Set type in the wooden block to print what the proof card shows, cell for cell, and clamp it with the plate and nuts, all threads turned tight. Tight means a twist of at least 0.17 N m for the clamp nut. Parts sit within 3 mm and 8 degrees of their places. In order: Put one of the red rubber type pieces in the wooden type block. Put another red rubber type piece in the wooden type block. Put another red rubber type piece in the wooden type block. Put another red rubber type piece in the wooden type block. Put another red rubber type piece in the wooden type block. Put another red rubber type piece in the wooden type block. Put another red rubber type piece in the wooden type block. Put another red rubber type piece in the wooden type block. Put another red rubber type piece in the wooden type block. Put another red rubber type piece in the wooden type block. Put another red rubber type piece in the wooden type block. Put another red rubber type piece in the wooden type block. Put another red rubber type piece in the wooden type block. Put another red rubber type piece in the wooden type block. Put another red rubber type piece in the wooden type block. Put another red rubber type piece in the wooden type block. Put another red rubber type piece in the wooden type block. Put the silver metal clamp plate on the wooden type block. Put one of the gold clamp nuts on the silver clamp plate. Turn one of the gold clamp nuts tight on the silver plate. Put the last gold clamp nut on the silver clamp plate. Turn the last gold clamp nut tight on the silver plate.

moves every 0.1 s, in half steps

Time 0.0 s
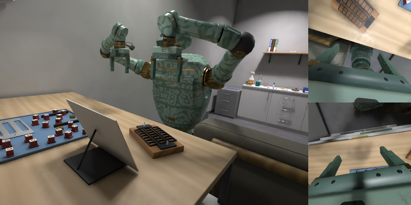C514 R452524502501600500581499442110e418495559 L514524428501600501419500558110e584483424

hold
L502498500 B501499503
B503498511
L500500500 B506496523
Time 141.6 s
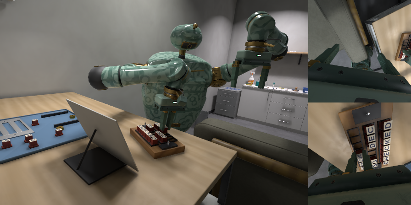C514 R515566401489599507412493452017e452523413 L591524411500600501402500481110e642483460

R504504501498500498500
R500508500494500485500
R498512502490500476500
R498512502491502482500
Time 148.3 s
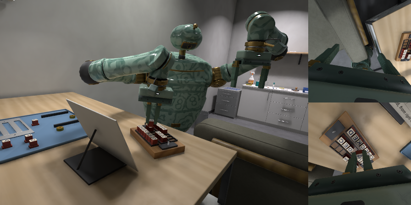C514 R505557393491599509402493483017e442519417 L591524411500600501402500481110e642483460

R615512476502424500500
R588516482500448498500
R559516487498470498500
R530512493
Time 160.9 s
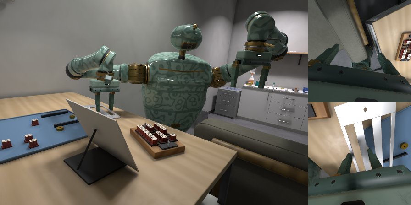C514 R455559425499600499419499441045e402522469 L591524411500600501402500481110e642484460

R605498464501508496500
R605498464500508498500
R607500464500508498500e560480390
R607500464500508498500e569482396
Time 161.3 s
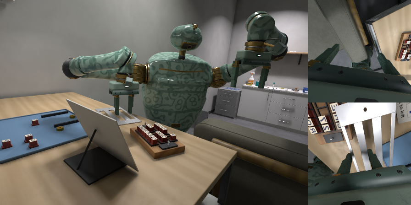C514 R476559416500600500416500446045e412518445 L591524411500600501402500481110e642483460

R605498464500508498500e578486403
R603500466500508498500
R598502467500508498500
R590508472500506498500
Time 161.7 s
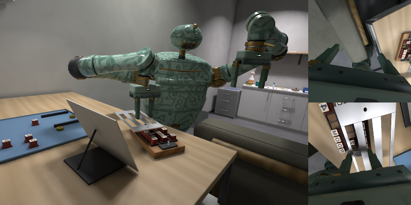C514 R497559409500600501413501451045e429516427 L591524411500600501402500481110e642483460

R577514474
R564520478
R549520485
R534516489
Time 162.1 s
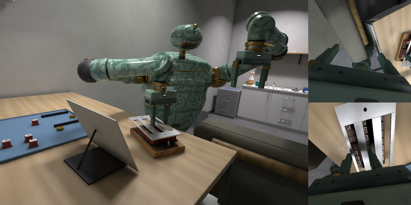C514 R510562404501600501412501452045e441518418 L591524411500600501402500481110e642483460

R519508495
hold
hold
hold
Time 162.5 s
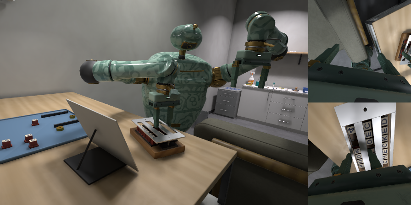C514 R512564403501600501412501452045e443518417 L591524411500600501402500481110e642483460

R500502500
R500508500
R500508500
R500506502
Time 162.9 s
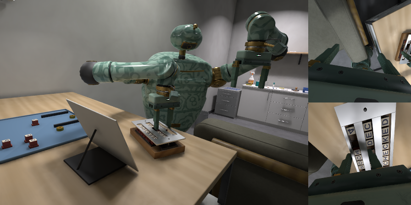C514 R513565403501600501412501452045e443519417 L591524411500600501402500481110e642483460

R500504502
R502502502
R502500502
R500500502
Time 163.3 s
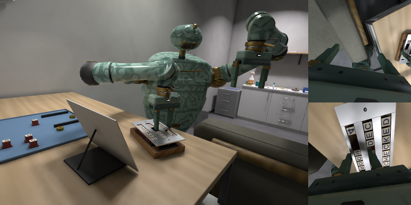C514 R513566403501600501412501452045e443520417 L591524411500600501402500481110e642483460

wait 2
R500498500
hold
R500500500
R500504502
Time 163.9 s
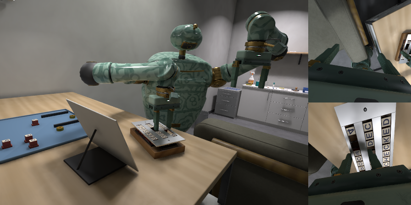C514 R513567403501600501412501452045e443520417 L591524411500600501402500481110e642483460

R500510502
R500512502
R500510500
R500506500
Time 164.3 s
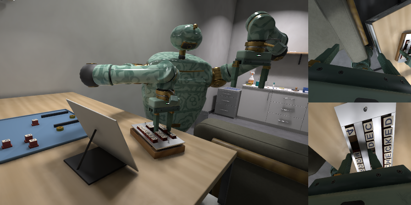C514 R513569403501600501412501452045e443521417 L591524411500600501402500481110e642483460

R500504502
hold
hold
hold
R500498500500500500510
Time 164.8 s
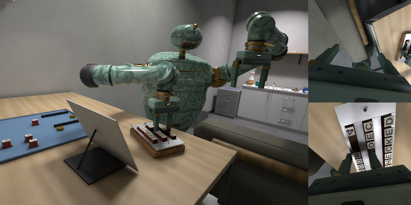C514 R513570403501600501412501452045e443522417 L591524411500600501402500481110e642483460

R500498500500500500508
hold
R500500502
R500488502
R500466502
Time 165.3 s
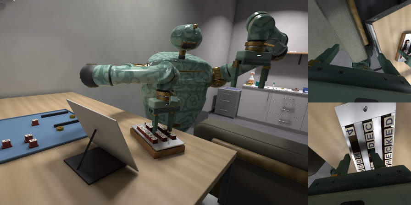C514 R513569403501600501412501452055e443521417 L591524411500600501402500481110e642483460

R475454502500500500479
R434460506
R395474508
R375488511
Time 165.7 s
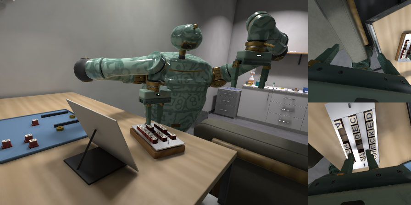C514 R501561404501600501412502452034e432517424 L591524411500600501402500481110e642483460

R365496511
R363500511500500502500
R363498511
R360498512
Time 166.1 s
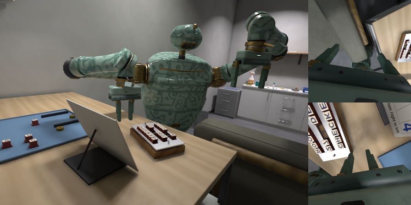C514 R473561406502600500412502452034e413518444 L591524411500600501402500481110e642483460

R360500512
R361500510502500502500
R363500509
R362500504
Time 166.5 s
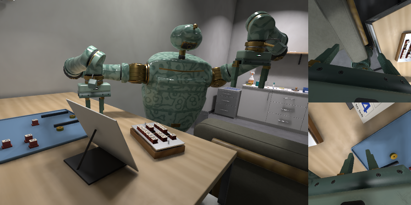C514 R444561408502600501413502452034e403521465 L591524411500600501402500481110e642483460

R364508501
R368520499499500504500
R389528499e492510535
R423530500e495512519
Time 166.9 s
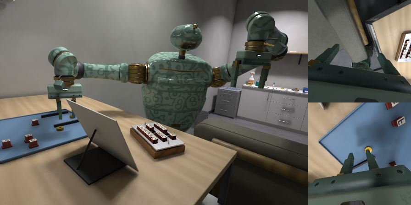C514 R418564408502600500412502452034e401523476 L591524411500600501402500481110e642484460

R456522499
R482510501
hold
R500500500
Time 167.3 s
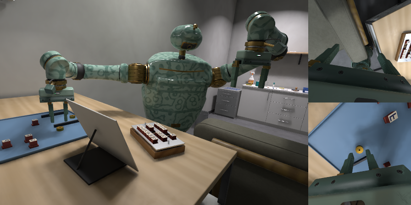C514 R413567408501600500413501452034e401524478 L591524411500600501402500481110e642484460

hold
R500508500
R502522502
R502530502
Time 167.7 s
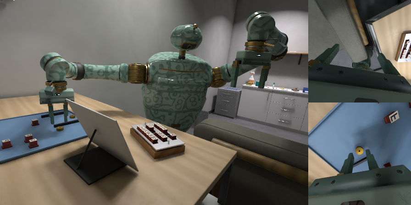C514 R413570408501600500412501452034e401525478 L591524411500600501402500481110e642484460

R502528500500498500500
R502520500
R500510500500500500500
R500504502
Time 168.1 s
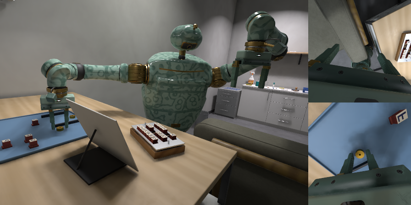C514 R413574408501600501413501451034e401525478 L591524411500600501402500481110e642484460

hold
hold
R500498500500500500480
hold
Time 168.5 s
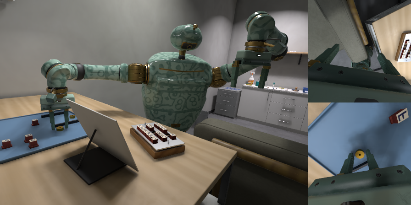C514 R413575408501600501413501451023e401525478 L591524411500600501402500481110e642484460

hold
hold
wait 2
R500476502
R506452503
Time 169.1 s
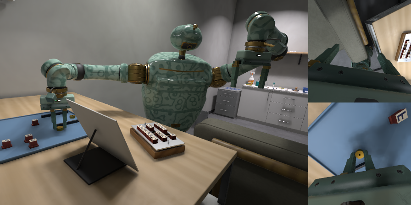C514 R413573408501600501413501451023e401525478 L591524411500600501402500481110e642484460

R530432505500494500500
R558424507500488500500
R590434510500480500500
R615452514500476500500
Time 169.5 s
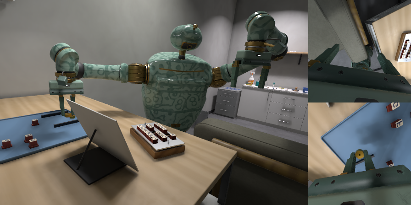C514 R424559409500600500417500444023e401523474 L591524411500600501402500481110e642483460

R629476516500472498500
R633492517500470498500
R637498518502470498500
R639500518500470498500e527484417
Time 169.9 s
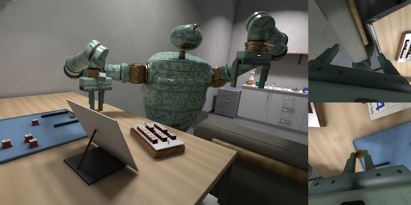C514 R451555412499600500430500428023e404521462 L591524411500600501402500481110e642484460

R637500518501468496500e538476413
R637500518501470496500e552480403
R633506517500472498500e563486399
R625514518500476498500e572490404
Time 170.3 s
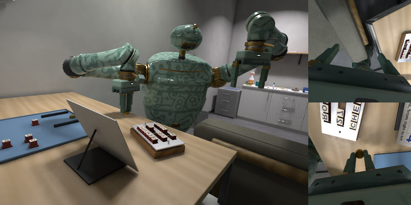C514 R479556416500600500447500415023e415517442 L591524411500600501402500481110e642484460

R597516515501484496500e560500429
R567516513501490496500e544506452
R534510505
R512504502
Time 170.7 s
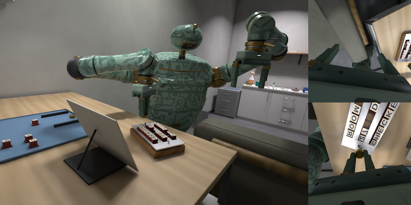C514 R494559417501600501455501411023e424517430 L591524411500600501402500481110e642483460

hold
hold
R507510497500500502500
R511522496498500502500
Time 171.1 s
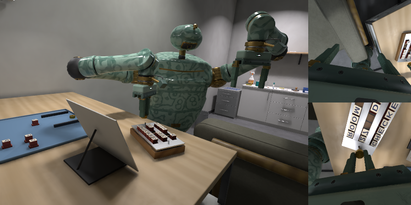C514 R494560417501600501454501411023e425517430 L591524411500600501402500481110e642483460

R511524496
R504518501
R500510502500500500500
R498506502
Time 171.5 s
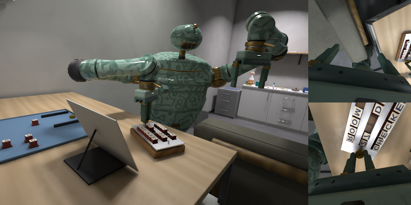C514 R496564417500600500455500411023e426519429 L591524411500600501402500481110e642483460

R500506500
R500508500
R500510500
R500510502500506500500
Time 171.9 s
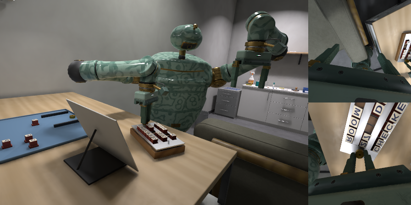C514 R496566416500600500455500411023e426520429 L591524411500600501402500481110e642483460

R500508502500536500500
R500504502500570500500
R500504502500586500500
R499504504500590500500
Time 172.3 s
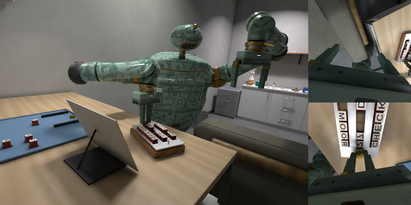C514 R496566416500600500423500436023e426522429 L591524411500600501402500481110e642484460

R501504504500590500500
R501504504500590500500
R501504504502590498500
R501504504502584498500
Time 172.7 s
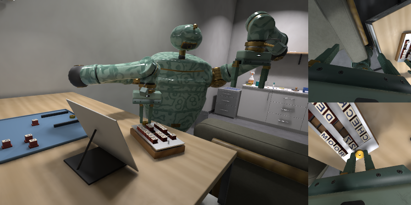C514 R495566416500600499400500496023e426525428 L591524411500600501402500481110e642484460

R501504504502554500500
R501504504500522500500
hold
hold
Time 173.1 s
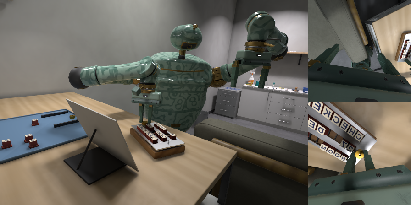C514 R495566416500600499402500520023e427526428 L591524411500600501402500481110e642483460

R501504504502500500510
R501504504502500500506
hold
hold
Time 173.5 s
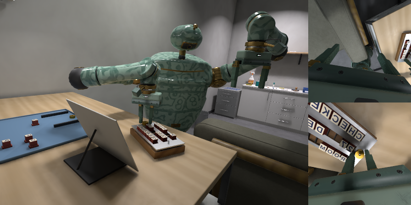C514 R496567417500600500402500520029e427527428 L591524411500600501402500481110e642484460

R500496500500498498500
R500486500500484500500
R498476500500464500500
R498480500500432500500
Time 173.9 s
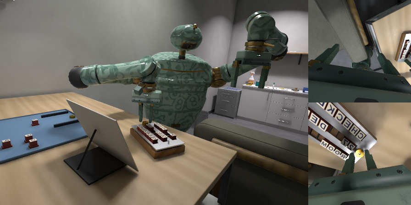C514 R496565417500600500400500508029e427525428 L591524411500600501402500481110e642483460

R498492500500404500483
R500498500500394500500
R500498500500398500500
R500498500500400500500
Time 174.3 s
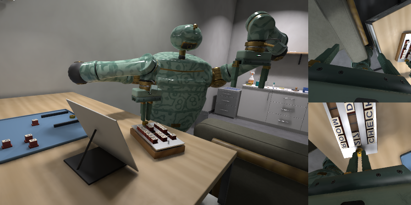C514 R495564416500600500420500440012e426521428 L591524411500600501402500481110e642483460

R500500500500400500500
R500500502500400500500
R498498502500400500500
R498498502498398500500
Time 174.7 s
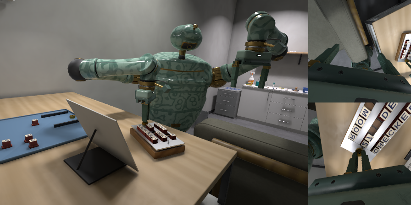C514 R495564416500600500480500402012e426518429 L591524411500600501402500481110e642483460

R500498500500400500500
R500500500500400500500
R500500500500400500500
R500500502500398500500
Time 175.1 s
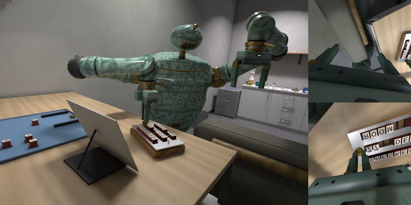C514 R495564416500600500551500414012e425515430 L591524411500600501402500481110e642483460

R500498502500400502500
R500498502500400502500
R500500502500406500500
R500508500500440500500
